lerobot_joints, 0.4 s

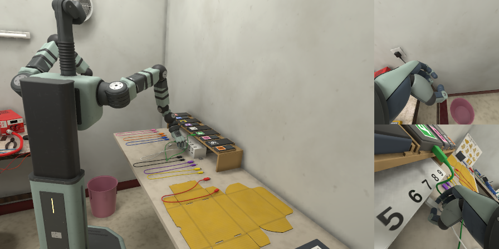R joints 114 28 -8 101 43 -19 110, 310 -512 22, 6 -14 -99, -84 -54 3, 4, tips 13 28 90, 15 50 92, 6 38 53, -8 36 47. L joints 135 -3 25 104 41 9 71, 596 134 201, 41 -29 -87, -58 -82 0, 11, tips 15 -23 90, 14 -56 91, 6 -36 62, -8 -34 55. Torso joints 747. Base. Camera -1002 -581 647, 94 4 -33, 7 -99 8
{"right_j1.pos": 114.1, "right_j2.pos": 27.7, "right_j3.pos": -8.4, "right_j4.pos": 100.6, "right_j5.pos": 43.1, "right_j6.pos": -18.7, "right_j7.pos": 110.1, "right_grip.pos": 4, "right_thumb_x.pos": 13.4, "right_thumb_y.pos": 27.8, "right_thumb_z.pos": 90.0, "right_index_x.pos": 15.0, "right_index_y.pos": 50.1, "right_index_z.pos": 92.2, "right_middle_x.pos": 5.5, "right_middle_y.pos": 38.0, "right_middle_z.pos": 52.9, "right_ring_x.pos": -8.3, "right_ring_y.pos": 35.9, "right_ring_z.pos": 47.4, "left_j1.pos": 135.3, "left_j2.pos": -3.5, "left_j3.pos": 24.8, "left_j4.pos": 104.2, "left_j5.pos": 40.5, "left_j6.pos": 8.9, "left_j7.pos": 71.2, "left_grip.pos": 13, "left_thumb_x.pos": 14.5, "left_thumb_y.pos": -22.8, "left_thumb_z.pos": 90.3, "left_index_x.pos": 14.5, "left_index_y.pos": -56.4, "left_index_z.pos": 91.4, "left_middle_x.pos": 5.6, "left_middle_y.pos": -36.2, "left_middle_z.pos": 61.9, "left_ring_x.pos": -8.3, "left_ring_y.pos": -33.9, "left_ring_z.pos": 55.2, "t1.pos": 746.8, "forward.pos": 0.0, "left.pos": 0.0, "turn_left.pos": 0.0}

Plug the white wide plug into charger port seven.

{"right_j1.pos": 114.9, "right_j2.pos": 29.5, "right_j3.pos": -8.6, "right_j4.pos": 99.0, "right_j5.pos": 42.4, "right_j6.pos": -19.7, "right_j7.pos": 110.1, "right_grip.pos": 0, "right_thumb_x.pos": 18.4, "right_thumb_y.pos": 52.2, "right_thumb_z.pos": 73.5, "right_index_x.pos": 21.0, "right_index_y.pos": 25.1, "right_index_z.pos": 71.4, "right_middle_x.pos": 5.6, "right_middle_y.pos": 38.0, "right_middle_z.pos": 53.0, "right_ring_x.pos": -8.3, "right_ring_y.pos": 35.9, "right_ring_z.pos": 47.8, "left_j1.pos": 135.3, "left_j2.pos": -3.6, "left_j3.pos": 24.9, "left_j4.pos": 104.0, "left_j5.pos": 40.6, "left_j6.pos": 8.8, "left_j7.pos": 71.2, "left_grip.pos": 14, "left_thumb_x.pos": 14.6, "left_thumb_y.pos": -22.0, "left_thumb_z.pos": 90.3, "left_index_x.pos": 14.5, "left_index_y.pos": -55.8, "left_index_z.pos": 91.3, "left_middle_x.pos": 5.6, "left_middle_y.pos": -36.3, "left_middle_z.pos": 61.7, "left_ring_x.pos": -8.4, "left_ring_y.pos": -33.5, "left_ring_z.pos": 55.1, "t1.pos": 746.8, "forward.pos": 0.1, "left.pos": -0.2, "turn_left.pos": 0.0}
